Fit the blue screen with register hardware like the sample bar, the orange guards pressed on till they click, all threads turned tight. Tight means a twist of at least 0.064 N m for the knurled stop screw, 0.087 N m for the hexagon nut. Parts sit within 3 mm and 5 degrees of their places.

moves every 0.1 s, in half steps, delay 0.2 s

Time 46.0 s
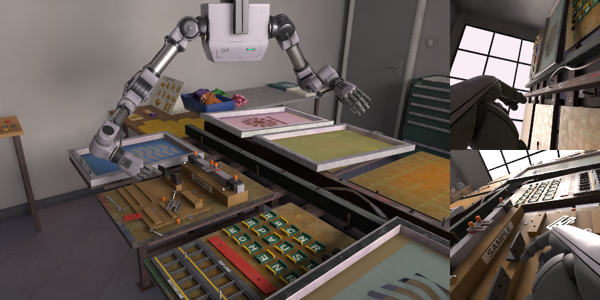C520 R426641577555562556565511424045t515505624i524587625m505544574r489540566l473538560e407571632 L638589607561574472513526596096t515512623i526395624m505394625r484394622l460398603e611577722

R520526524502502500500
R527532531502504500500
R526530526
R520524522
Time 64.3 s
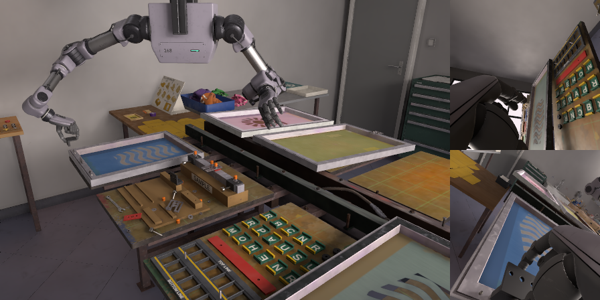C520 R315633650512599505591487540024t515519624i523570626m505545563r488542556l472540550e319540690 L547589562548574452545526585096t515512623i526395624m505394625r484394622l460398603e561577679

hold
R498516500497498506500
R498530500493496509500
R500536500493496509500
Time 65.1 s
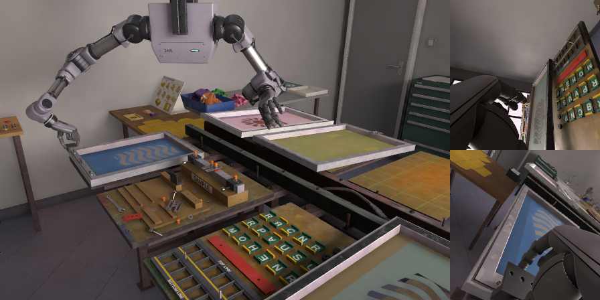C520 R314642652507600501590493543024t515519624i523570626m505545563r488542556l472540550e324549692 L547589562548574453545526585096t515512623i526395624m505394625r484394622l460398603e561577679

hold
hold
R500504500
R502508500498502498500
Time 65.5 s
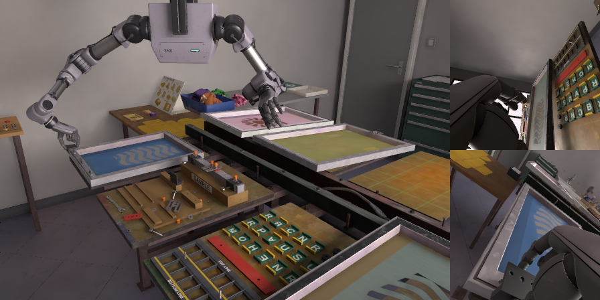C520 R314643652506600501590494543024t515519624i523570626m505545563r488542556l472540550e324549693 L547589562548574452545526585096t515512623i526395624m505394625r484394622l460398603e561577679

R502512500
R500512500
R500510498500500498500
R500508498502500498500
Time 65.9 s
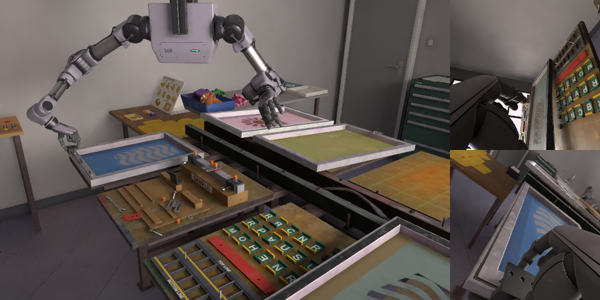C520 R314644652507600500590494543024t515519624i523570626m505545563r488542556l472540550e325551692 L547589562548574453545526585096t515512623i526395624m505394625r484394622l460398603e561577679

R498508500502500496500
R498508498502500496500
R498506500502498496500
R500506500504498496500
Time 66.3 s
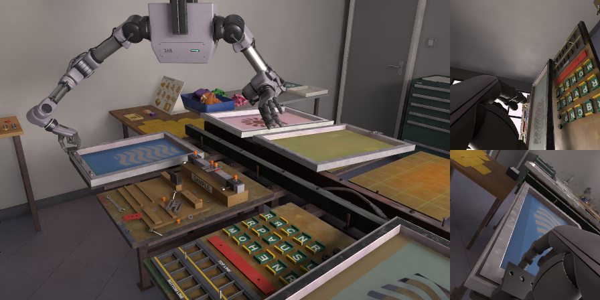C520 R315646652509600501590492543024t515519624i523571626m505545563r488542556l472540550e327555691 L547589562548574452545526585096t515512623i526395624m505394625r484394622l460398603e561577679

R500508498
R500510498502500498500
R500512500
R498514502
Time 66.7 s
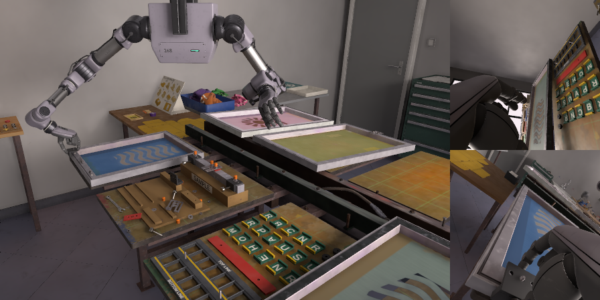C520 R314648652511599504589488543023t515519624i523571626m505545563r488542556l472540550e329559689 L547589562548574452545526585096t515512623i526395624m505394625r484394622l460398603e561577679

R500512500
hold
hold
hold
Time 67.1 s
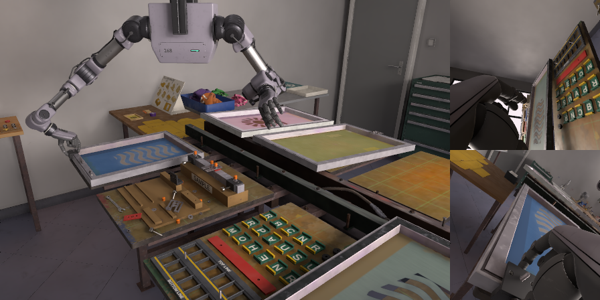C520 R315650652512599504589487543023t515519624i523571626m505545563r488542556l472540550e331562687 L547589562548574452545526585096t515512623i526395624m505394625r484394622l460398603e561577679

Rt501504500i500495499
Rt500499500i500499500
Ri500501500
hold
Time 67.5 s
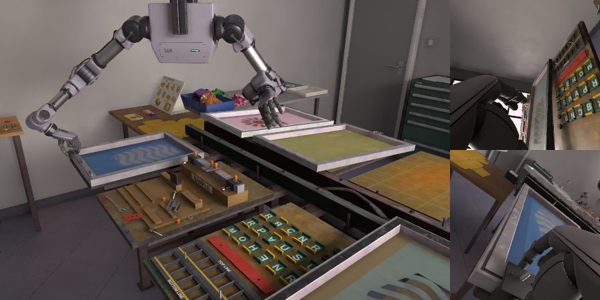C520 R315651652512599504589488543024t515519624i523571626m505545563r488542556l472540550e331562687 L547589562548574453545526585096t515512623i526395624m505394625r484394622l460398603e561577679

Rt500499500i500501500
Ri500501500
Rt500495500i500505500m500500501
Rt500492500i501510500m500499505r500498505l500499504
Rt500489500i501512500m500500506r500499505l500499505
Rt500491500i501510500m500500506r500500507l500499505
Rm500500506r500499506l500499504
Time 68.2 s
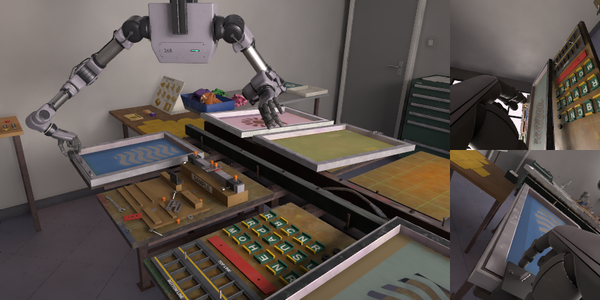C520 R314651652512599504589488543032t515514624i523578626m505544564r488542557l472540551e331562687 L547589562548574452545526585096t515512623i526395624m505394625r484394622l460398603e561577679

Rm500499505l500499504
Rr500499503l500499503
Rl500499502
Rm500500501
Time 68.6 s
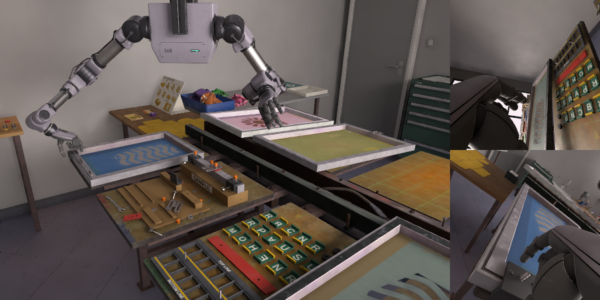C520 R314651652512599504589488543045t515505624i524587626m505544572r489540565l473539557e331562687 L547589562548574452545526585096t515512623i526395624m505394625r484394622l460398603e561577679

hold
R500490500
R500474500
R498458500
R498448500
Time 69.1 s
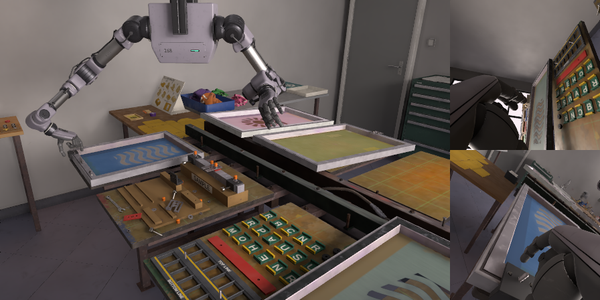C520 R315649652512599504589488543045t515505624i524587626m505543574r489540566l473538559e331562687 L547589562548574452545526585096t515512623i526395624m505394625r484394622l460398603e561577679

R500448500
R500454502
R502470500
R500486500
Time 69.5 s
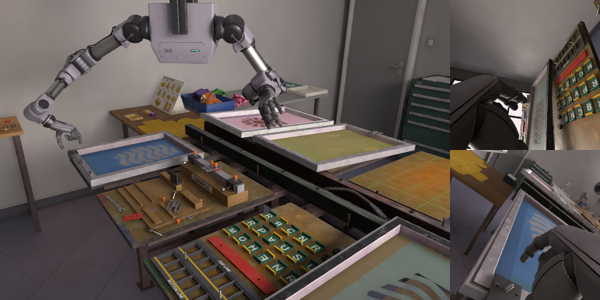C520 R314639652511599504589488543045t515505624i524587626m505543574r489540566l473538559e324550691 L547589562548574452545526585096t515512623i526395624m505394625r484394622l460398603e561577679

R500496500500502498500
hold
hold
B502504504
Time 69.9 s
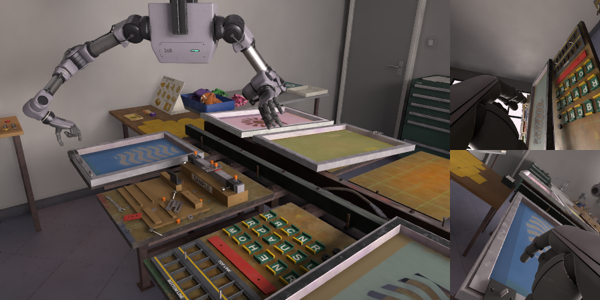C520 R314636652512599504590487542045t515505624i524587626m505543574r489540566l473538559e321544691 L547589562548574453545526585096t515512623i526395624m505394625r484394622l460398603e561577679

B506513516
B512527532
B518541549
B522551560
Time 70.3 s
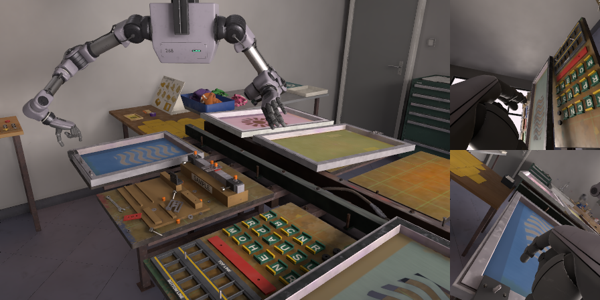C520 R318636646512599504589487545045t515505624i524587626m505543574r489540566l473538559e323544688 L553589563549574454543526587096t515512623i526395624m505394625r484394622l460398603e562577680

B524555566
B524556567
B523554565
B520545554
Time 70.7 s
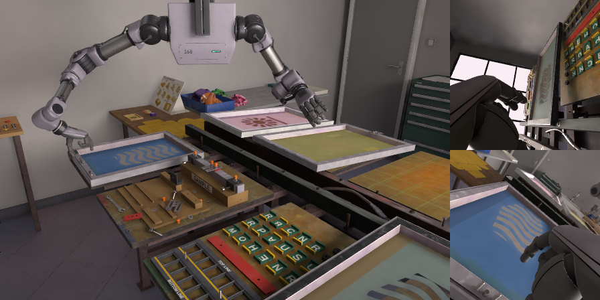C520 R345636613511599506580487559045t515505624i524587626m505543574r489540566l473538559e341545657 L591589571556574463527526593096t515512623i526395624m505394625r484394622l460398603e579577687

B515534541
B508519524
hold
hold
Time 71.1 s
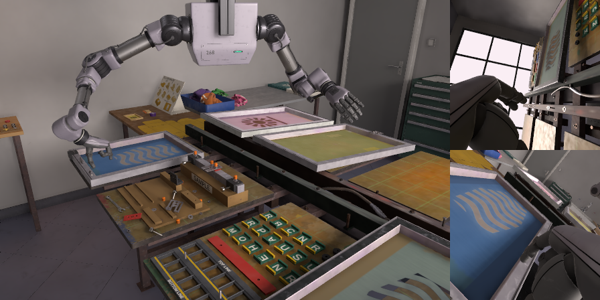C520 R374637588510599508570487570045t515505624i524587626m505543574r489540566l473538559e365545629 L623589582561574471514526596096t515512623i526395624m505394625r484394622l460398603e595577697

hold
hold
hold
hold
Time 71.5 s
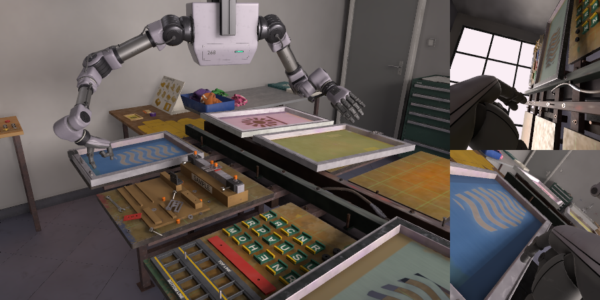C520 R374636588510599508570487571045t515505624i524587626m505543574r489540566l473538559e367544627 L623589583561574472513526596096t515512623i526395624m505394625r484394622l460398603e596577698

R517500491508512501500
R536502481516526501500
R555504471526540504500
R567504466534550505500
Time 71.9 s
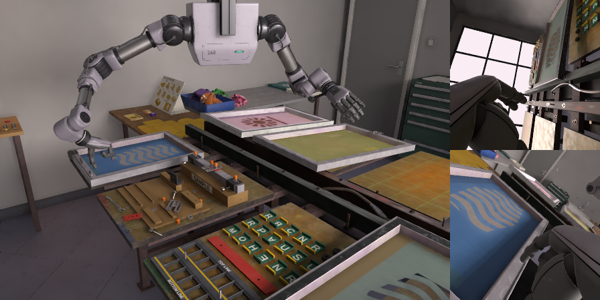C520 R376636587510599511574485566045t515505624i524587626m505543574r489540566l473538559e368546627 L623589583562574472513526596096t515512623i526395624m505394625r484394622l460398603e596577698

R578504459540558506500
R584504455542562504500
R584504455542564506500
R582506459540564506500
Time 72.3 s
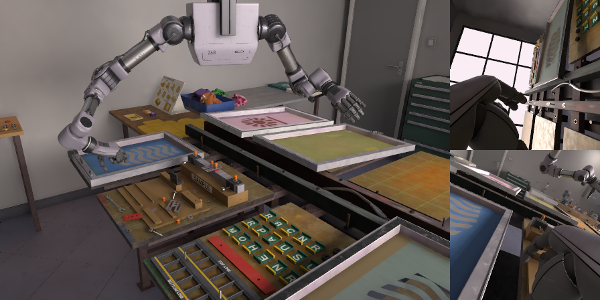C520 R390637580514594530592476530045t515505624i524587626m505543574r489540566l473538559e375558624 L623589583562574472513526596096t515512623i526395624m505394625r484394622l460398603e596577698

R582506459542566506500
R584506457542564506500
R582506459540564506500
R582506459542566506500
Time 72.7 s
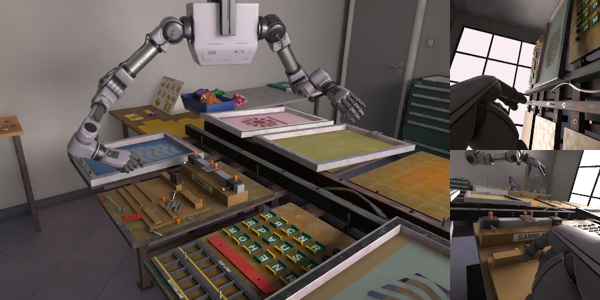C520 R408638572529583547596479480045t515505624i524587626m505543574r489540566l473538559e382566621 L623589583562574472513526596096t515512623i526395624m505394625r484394622l460398603e596577698

R580506461542566506500
R580506461540564506500
R573506469536558505500
R564508476532550505500
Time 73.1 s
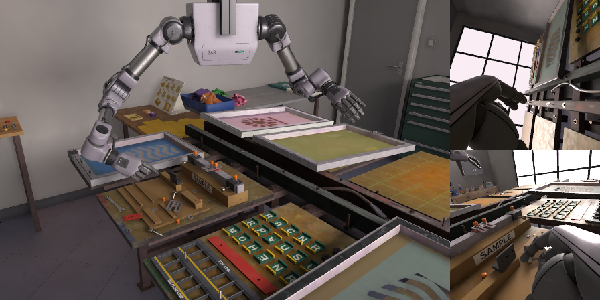C520 R426638564548570553576495436045t515505624i524588626m505543574r489540566l473538559e385570623 L623589583562574472513526596096t515512623i526395624m505394625r484394622l460398603e596577698

R547514490520532504500
R534516503508516501500
R517512508
hold
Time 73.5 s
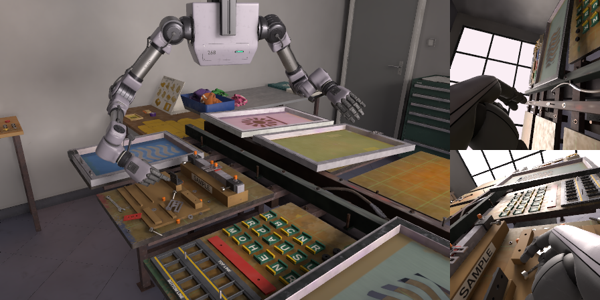C520 R438640559562562549554511417045t515505624i524588626m505543574r489540566l473538559e389574629 L623589583562574472513526596096t515512623i526395624m505394625r484394622l460398603e596577698

hold
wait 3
R498500500
R498500502
hold
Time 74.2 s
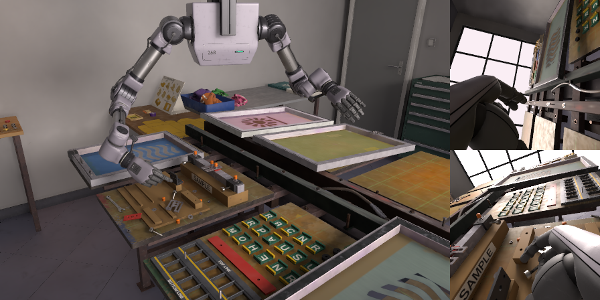C520 R440641560562562548553511416045t515505624i524588626m505543574r489540566l473538559e390576630 L623589583562574472513526596096t515512623i526395624m505394625r484394622l460398603e596577698

hold
hold
R511512509
R522524518
R532532525
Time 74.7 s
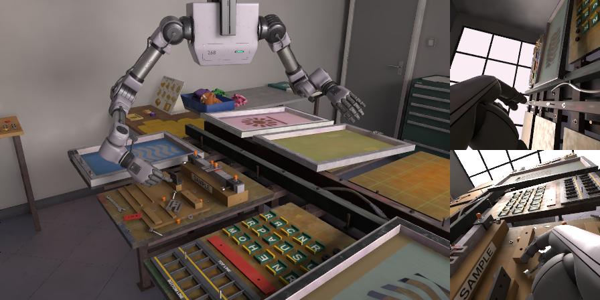C520 R440641561562562548553511416045t515505624i524588626m505543574r489540566l473538559e390575630 L623589583562574472513526596096t515512623i526395624m505394625r484394622l460398603e596577698

R530530523
R524524518
R517518514
R509510507
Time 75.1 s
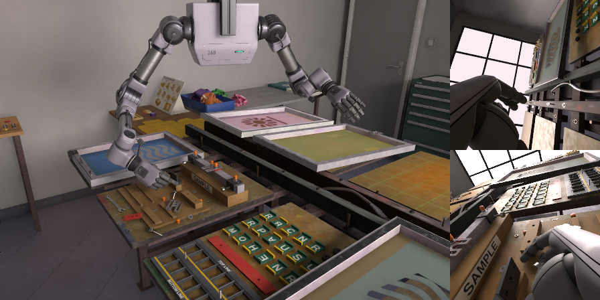C520 R446647565563561548553511416045t515505624i524588626m505543574r489540566l473538559e394579634 L623589583562574472513526596096t515512623i526395624m505394625r484394622l460398603e596577698

hold
hold
hold
Rt500504501i500497500
Rt500505501i500496500
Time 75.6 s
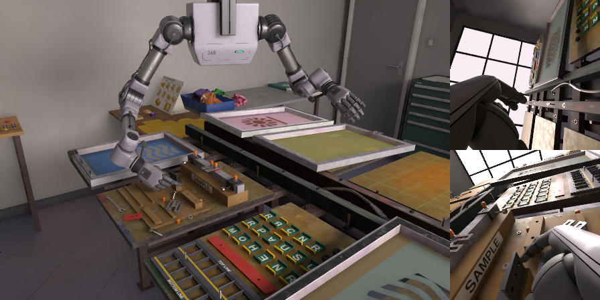C520 R447649566562562548553511416045t515505624i524588626m505543574r489540566l473538559e397581635 L623589583562574472513526596096t515512623i526395624m505394625r484394622l460398603e596577698

Rt500505500i500496500
Rt500502500i500496500
Rt500501500i500495500
Rt500502500
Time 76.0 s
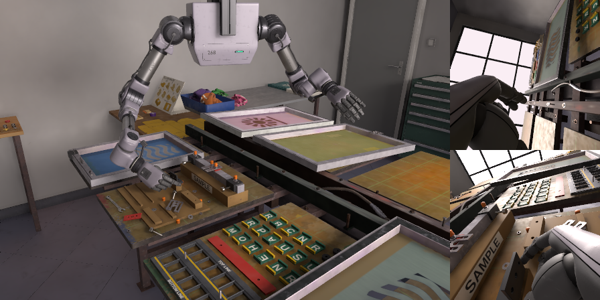C520 R447649566562562548553511416039t515510625i524584626m505543574r489540566l473538559e397581635 L623589583562574472513526596096t515512623i526395624m505394625r484394622l460398603e596577698

Ri500495500
Ri500495500
Rt500503500i500495500
Rt500503500i500495500
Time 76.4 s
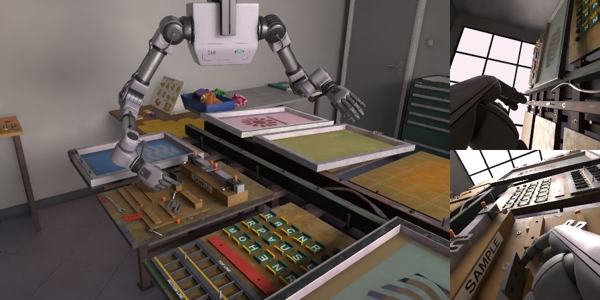C520 R447649566562562548553511416034t515511625i523578626m505543574r489540566l473538559e397581635 L623589583562574472513526596096t515512623i526395624m505394625r484394622l460398603e596577698

Rt500501500i500498500
Rt500505500i499494499m500500498r500500499l500500499
Rt500508499i499491498m500500497r500500497l500500497
Rm500500497
R500496500t500510499i499491499m500500497r500500497
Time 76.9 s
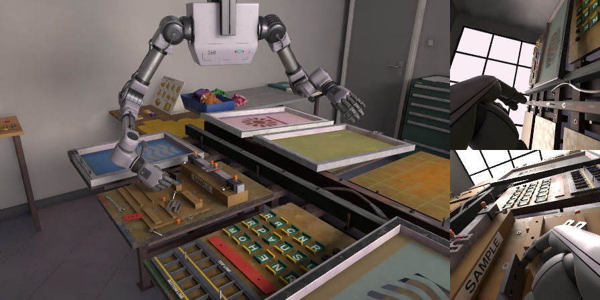C520 R447649566562562548553511416032t515512625i523575626m505543573r489540565l473538559e397581635 L623589583562574472513526596096t515512623i526395624m505394625r484394622l460398603e596577698

R500490500t501510499m500500497r500500497l500500498
R500484500m500500497l500500498
R500482500m500500497r500500497l500500498
R500478500i499491498m500500497r500501497l500501498
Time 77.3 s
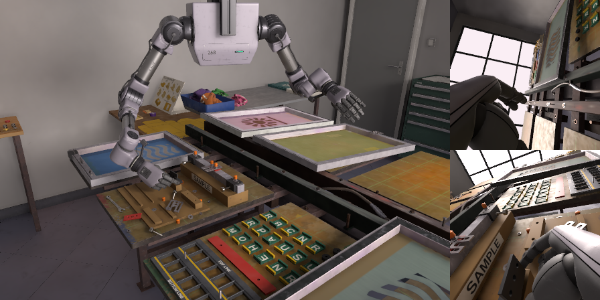C520 R447648566562562548553511416031t514513624i523575626m505543569r489540561l473538556e396581635 L623589583562574472513526596096t515512623i526395624m505394625r484394622l460398603e596577698

R498476500
R500480500m500500497r500501497l500501498
R500488500
hold
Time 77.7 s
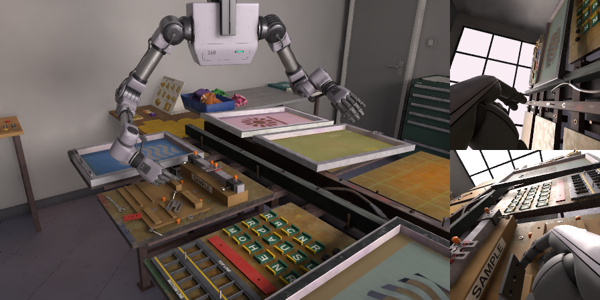C520 R447643566562562548553511416031t514513624i523575626m505543566r488541558l473539553e393579636 L623589583561574472513526596096t515512623i526395624m505394625r484394622l460398603e596577698

Rm500501498r500501499l500501499
hold
R498500504495502508500
R495496512488502519500
R490492521477502532500
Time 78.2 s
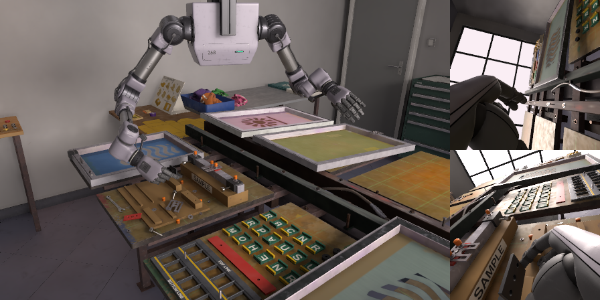C520 R447642566562562548553511416032t514513624i523575626m505544563r488542556l472540552e392578636 L623589583562574472513526596096t515512623i526395624m505394625r484394622l460398603e596577698

R487490529468502543500
R485490533463502549500
R487490533463502551500
R487492531461504553500
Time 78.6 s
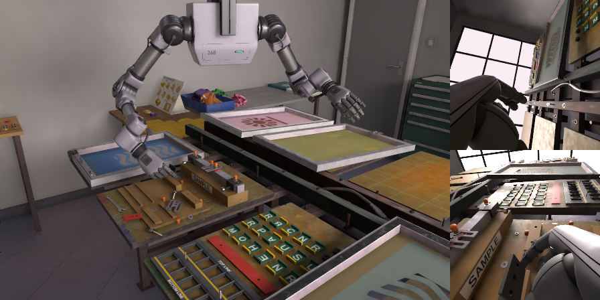C520 R444642570548580537550510414032t514513624i523575626m505544563r488542556l472540552e388574646 L623589583561574472513526596096t515512623i526395624m505394625r484394622l460398603e596577698

R489494533461504553500
R487498533461504553500t503509499l500501499
R485502533461504555500
R485508535461504557500
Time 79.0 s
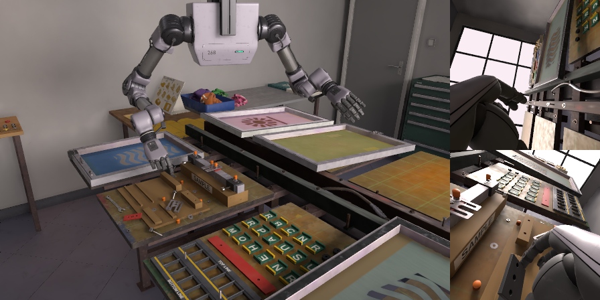C520 R441641575516598512546503411032t514513624i523575626m505544563r488542556l472540552e396575666 L623589583561574472513526596096t515512623i526395624m505394625r484394622l460398603e596577698

R485512537463504557500
R487512531467504549500
R490510525472502542500
R492510519477502534500
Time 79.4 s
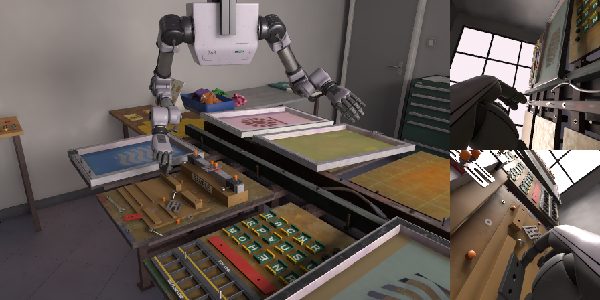C520 R436641581478596485543496410032t516513624i523575626m505544563r488542556l472541551e425578687 L623589583562574472513526596096t515512623i526395624m505394625r484394622l460398603e596577698

R497522514486500521500
R501534506t500509500
R500532500498498502500
R500524498
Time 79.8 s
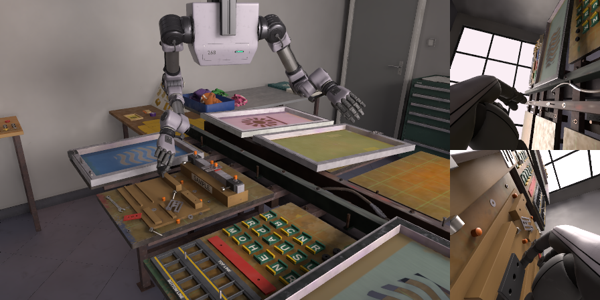C520 R433643585456585471543492410032t516513624i523575626m505544563r488542556l472541551e435575694 L623589583562574472513526596096t515512623i526395624m505394625r484394622l460398603e596577698

R498514500
hold
hold
hold
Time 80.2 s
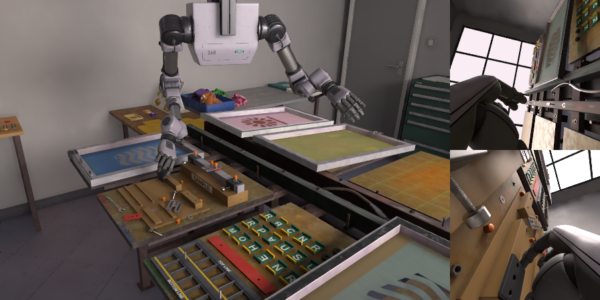C520 R433649585455584469544491411032t515512625i523574626m505544563r488542556l472541551e433576692 L623589583562574472513526596096t515512623i526395624m505394625r484394622l460398603e596577698

Rt501506499i499495499
Rt500501500i500499500
Rt500499500i500501500
hold
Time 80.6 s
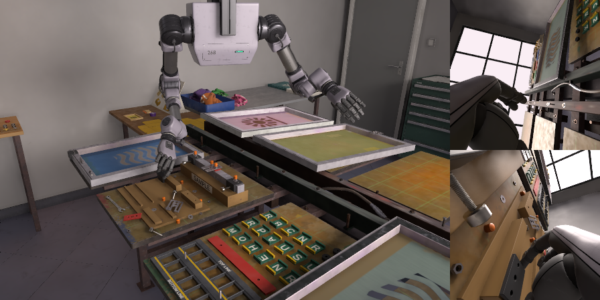C520 R433649585455584469544491411032t515512625i523574626m505544563r488542556l472541551e432576692 L623589583562574472513526596096t515512623i526395624m505394625r484394622l460398603e596577698

Rt500499500i500501500
Rt500499500i500501500
Rt500496500i500504500
Rt501493500i501510500m500499505r500499504l500498503
